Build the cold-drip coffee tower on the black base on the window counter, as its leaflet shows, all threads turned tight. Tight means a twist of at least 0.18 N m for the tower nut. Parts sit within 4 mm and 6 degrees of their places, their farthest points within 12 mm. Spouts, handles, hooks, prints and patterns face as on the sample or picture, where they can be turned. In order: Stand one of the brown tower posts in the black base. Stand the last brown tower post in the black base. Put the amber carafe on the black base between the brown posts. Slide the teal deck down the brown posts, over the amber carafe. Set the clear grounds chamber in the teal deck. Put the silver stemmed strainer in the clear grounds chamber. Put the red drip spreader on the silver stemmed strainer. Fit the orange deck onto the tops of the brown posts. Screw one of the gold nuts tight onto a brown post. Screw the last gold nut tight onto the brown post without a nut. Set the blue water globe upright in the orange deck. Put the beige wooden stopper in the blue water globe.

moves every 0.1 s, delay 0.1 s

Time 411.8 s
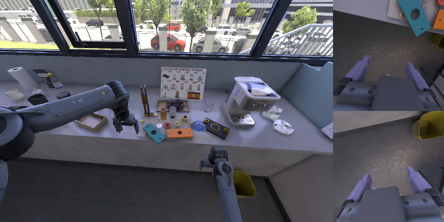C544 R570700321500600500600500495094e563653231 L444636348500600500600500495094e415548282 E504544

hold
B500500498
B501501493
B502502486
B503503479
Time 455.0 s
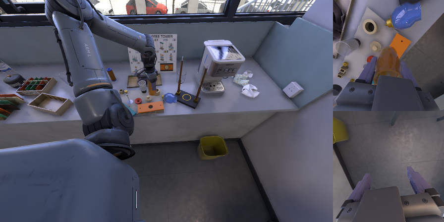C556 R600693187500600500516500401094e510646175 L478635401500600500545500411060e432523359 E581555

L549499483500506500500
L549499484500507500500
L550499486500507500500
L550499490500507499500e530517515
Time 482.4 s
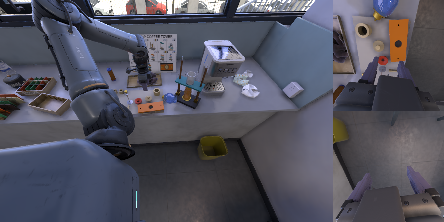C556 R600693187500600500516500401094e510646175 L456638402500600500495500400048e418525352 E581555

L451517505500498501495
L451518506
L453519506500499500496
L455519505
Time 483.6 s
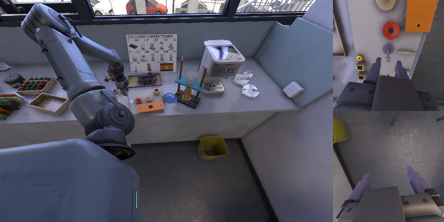C556 R600693187500600500516500401094e510646175 L419655406500600500498500400039e411532352 E581555

L501517501
L501518500
L500515500500500500469
L500509500
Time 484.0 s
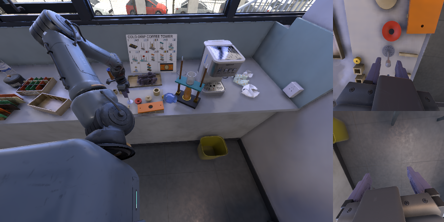C556 R600693187500600500516500401094e510646175 L419662407500600500499500400039e411536355 E581555

L500505500
L500502500
hold
hold
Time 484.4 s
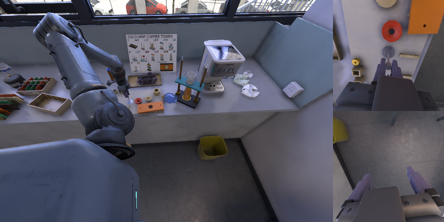C556 R600693187500600500516500401094e510646175 L420663407500600500499500400012e412537355 E581555

hold
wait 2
L500485500
L502469500
L509458500
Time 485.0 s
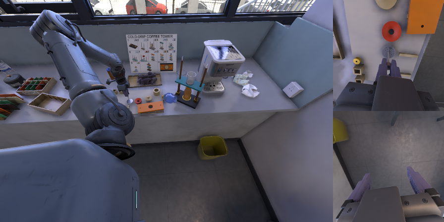C556 R600693187500600500516500401094e510646175 L420657407500600500499500400012e411533353 E581555

L519454500
L529457500
L537463499
L543470499
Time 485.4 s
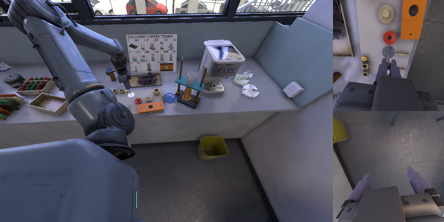C556 R600693187500600500516500401094e510646175 L432638406500600500499500400012e414522347 E581555

L547475499
L549477499
L549478499
L549478500
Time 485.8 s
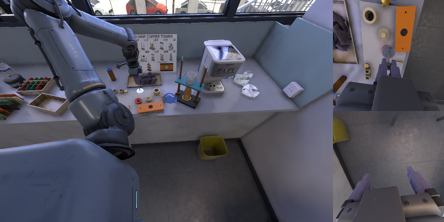C556 R600693187500600500516500401094e510646175 L453627406500600500499500400012e420518349 E581555

L549478500
L549479499
L549479499
L549479499
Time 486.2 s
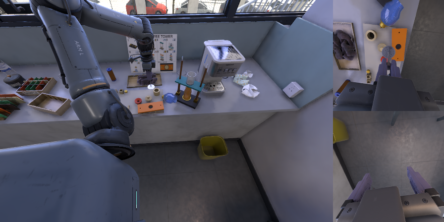C556 R600693187500600500516500401094e510646175 L475617406500600500499500400012e429517353 E581555

L549478500
L549478500
L549478499
L549478500
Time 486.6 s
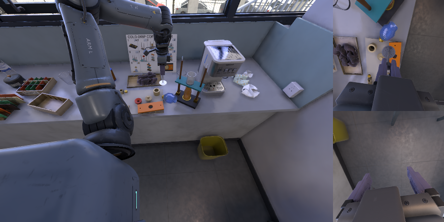C556 R600693187500600500516500401094e510646175 L498607405500600500499500400012e443516357 E581555

L549478502e541492501
L549478503e545491497
L549478505
L548478509
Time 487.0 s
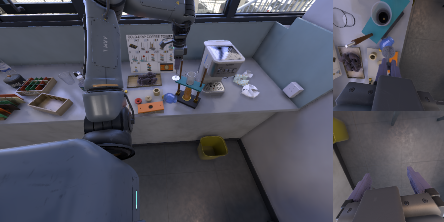C556 R600693187500600500516500401094e510646175 L519597407500600500499500400012e463513356 E581555

L547479513
L544487519
L538498522
L524511516
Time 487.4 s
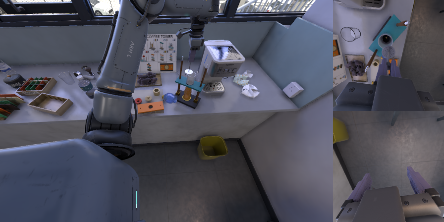C556 R600693187500600500516500401094e510646175 L539592414500600499498499400012e488517353 E581555

L510519508
L502514504
hold
hold
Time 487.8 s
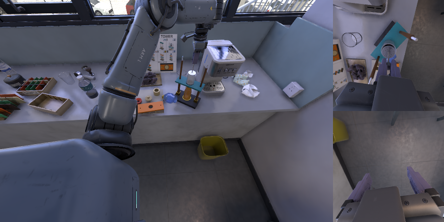C556 R600693187500600500516500401094e510646175 L542597417500600500498500400012e491521355 E581555

hold
L500503500
L500505499
L500506499
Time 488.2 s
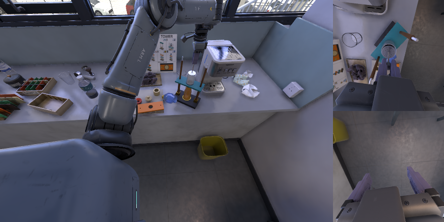C556 R600693187500600500516500401094e510646175 L542598416500600500498500400012e491521355 E581555

L500507500
L500512500
L500515500
L500517500
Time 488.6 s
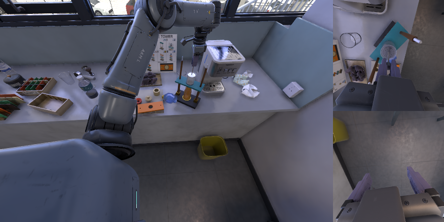C556 R600693187500600500516500401094e510646175 L542603416500600500498500400012e490523357 E581555

L500517500
L499518500
L500518500
L500517500
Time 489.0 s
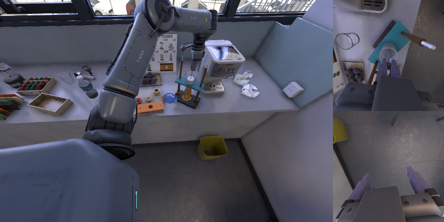C556 R600693187500600500516500401094e510646175 L542611416500600500498500400012e489526359 E581555

L500516500
L500512500
L500507500
L500503500
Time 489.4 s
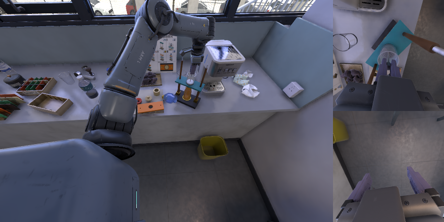C556 R600693187500600500516500401094e510646175 L542617416500600500498500400012e488529361 E581555

hold
hold
L500501500500500500525
hold
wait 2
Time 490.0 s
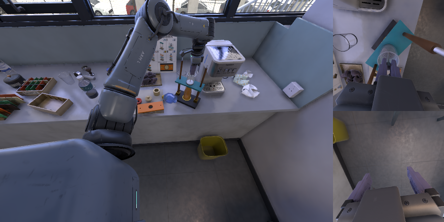C556 R600693187500600500516500401094e510646175 L542617416500600500498500400022e488529361 E581555

hold
hold
L500497500
L499486500
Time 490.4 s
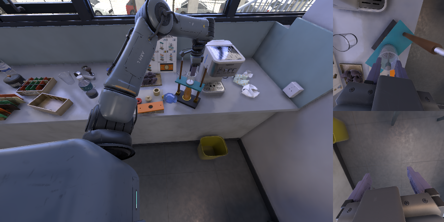C556 R600693187500600500516500401094e510646175 L542616416500600500498500400037e488529361 E581555

L496474499
L484472494500502500500
L469479489500505500500
L460498486500506501500
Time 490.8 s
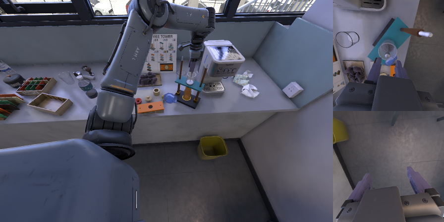C556 R600693187500600500516500401094e510646175 L534606414501600500495500400037e479521359 E581555

L458516484500506501500e453494506
L458527485500506500500e453501507
L459529487499506500504
L459529490499506500500
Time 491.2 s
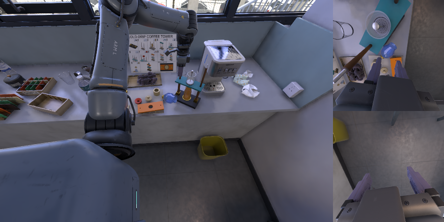C556 R600693187500600500516500401094e510646175 L516616407500600500485500401037e459521362 E581555

L459529492500506500508
L459530493500506501500
L458530496500506501505
L458530498500506500500
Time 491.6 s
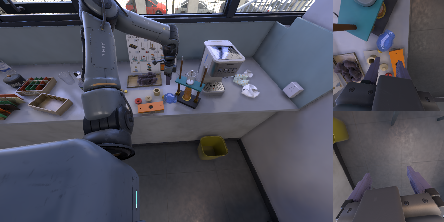C556 R600693187500600500516500401094e510646175 L497629404500600500476500403050e444524363 E581555

L458529500500506500506e482500496
L458529501500506500500e487499496
L458529502500506500506
L458529502500506500500
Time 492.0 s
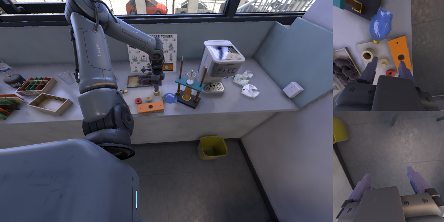C556 R600693187500600500516500401094e510646175 L478642405500600500467500406062e437525362 E581555

L458529502500506500505
L457529503501506500500
L458529503501506500506
L458529502500506501500
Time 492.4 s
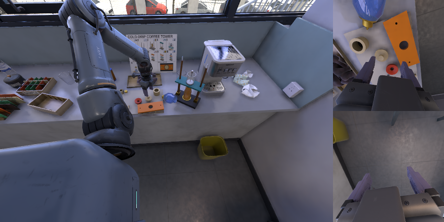C556 R600693187500600500516500401094e510646175 L460656406500600500458500409073e433528362 E581555

L459529503500506501506
L461530503500505500500
L463530502500505500500
L473526501501504500500
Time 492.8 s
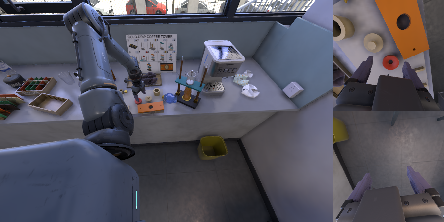C556 R600693187500600500516500401094e510646175 L442669407500600500450499413079e432535365 E581555

L484520501501502500500
L493511501
L498503501
hold
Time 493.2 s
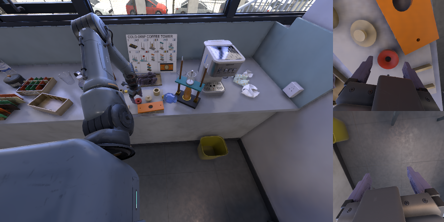C556 R600693187500600500516500401094e510646175 L437675407500600500449500414079e432539367 E581555

hold
L501510500
L501518500500500500476
L501515499
L500506500
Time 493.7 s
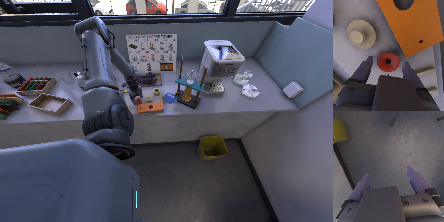C556 R600693187500600500516500401094e510646175 L438680407500600500449500414079e433543369 E581555

hold
L500501500
hold
hold
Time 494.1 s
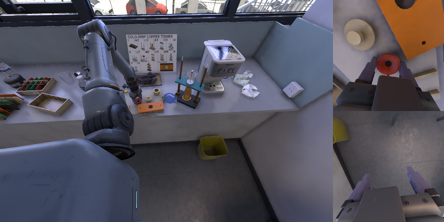C556 R600693187500600500516500401094e510646175 L438680407500600500449500414059e433544369 E581555

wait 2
L502486500
L506471500
L515461500500498500500
L526459499499497500500
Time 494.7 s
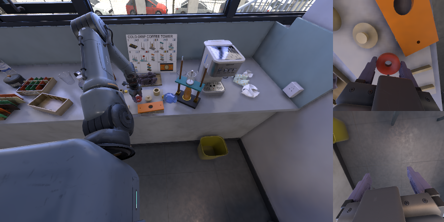C556 R600693187500600500516500401094e510646175 L441669407500600501450501413059e432535365 E581555

L534461499499496500500
L539465499500496500500
L542468499500495500500
L543470499500495500500
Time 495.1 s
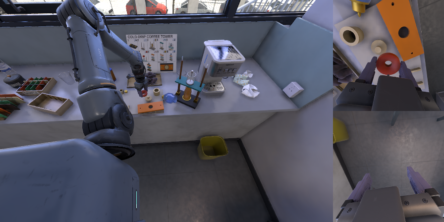C556 R600693187500600500516500401094e510646175 L458653407500600501456500410059e433526361 E581555

L544471499500495500500
L544472499499495500500
L544472499499495500500
L544471499500495500500
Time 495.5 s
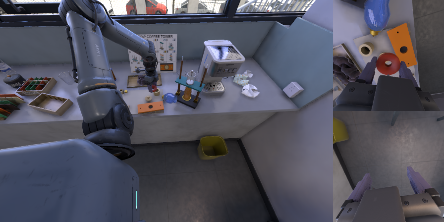C556 R600693187500600500516500401094e510646175 L478640406499600500463500407059e437524361 E581555

L544471499500495500500
L544472499500495500500
L544472499500495500500
L544471499500495500500e525495501
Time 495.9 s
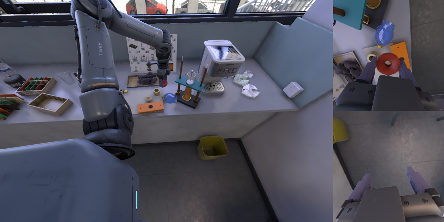C556 R600693187500600500516500401094e510646175 L497627406499600501471500404059e445523362 E581555

L544471500500496499500e529493500
L544471501500496499500
L544471503500495500500
L543471505500495500500
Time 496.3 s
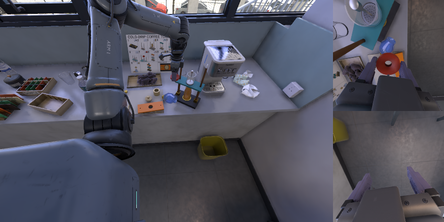C556 R600693187500600500516500401094e510646175 L517614406499600500478500403059e460520362 E581555

L543470508500495500500
L542472512500495500500
L540481519500495500500
L535491523500495499500
